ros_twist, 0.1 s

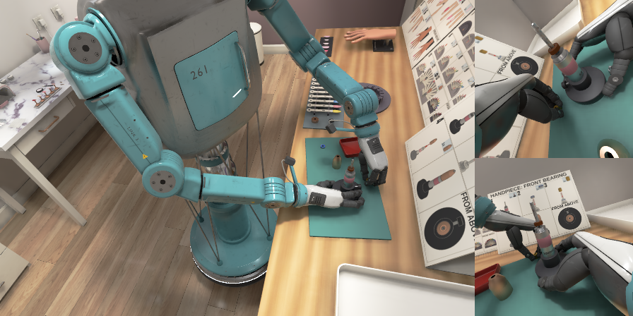R 439 126 21, 1 86 -51, 99 4 10, 67, tips 17 14 125, 22 91 128, 5 101 126. L 476 200 21, 0 0 -100, -90 43 0, 3, tips 15 -37 125, 24 -55 125, 6 -57 126. Base. Camera 663 -383 719, -56 42 -71, 70 70 -14

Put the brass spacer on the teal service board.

right_twist: {linear: {x: 0.000, y: 0.000, z: 0.000}, angular: {x: 0.00, y: 0.00, z: 0.00}}
right_gripper: {position: 0.052}
right_thumb: {thumb_x: 0.000, thumb_y: 0.000, thumb_z: 0.000}
right_index: {index_x: 0.000, index_y: 0.000, index_z: 0.000}
right_middle: {middle_x: 0.000, middle_y: 0.000, middle_z: 0.000}
left_twist: {linear: {x: 0.000, y: 0.000, z: 0.000}, angular: {x: 0.00, y: 0.00, z: 0.00}}
left_gripper: {position: 0.003}
left_thumb: {thumb_x: 0.000, thumb_y: 0.030, thumb_z: 0.000}
left_index: {index_x: -0.001, index_y: -0.022, index_z: 0.000}
left_middle: {middle_x: 0.000, middle_y: -0.022, middle_z: 0.000}
cmd_vel: {linear: {x: 0.000, y: 0.000}, angular: {z: 0.00}}
